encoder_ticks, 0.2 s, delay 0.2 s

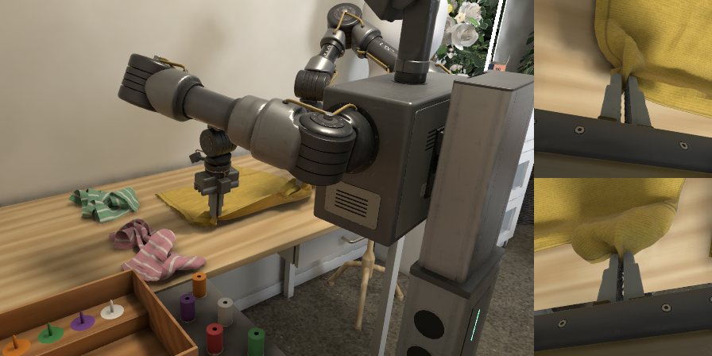R joints 117 11 -125 131 -53 0 32, 396 -127 875, 6 -1 -100, -17 -98 0, 4. L joints 102 17 -116 111 -65 -3 -8, 485 130 831, 9 -2 -100, -17 -98 0, 6. Torso joints 664. Base. Camera -342 852 1392, 61 -69 -39, -74 -68 4
3379,2172,626,3537,1446,2045,2418,4,3204,2247,733,3314,1310,2019,1956,6,664,0,0,2048

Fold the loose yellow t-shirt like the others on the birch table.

3407,2217,617,3401,1446,2195,2266,2,3216,2222,736,3192,1291,2149,1869,7,665,0,0,2048
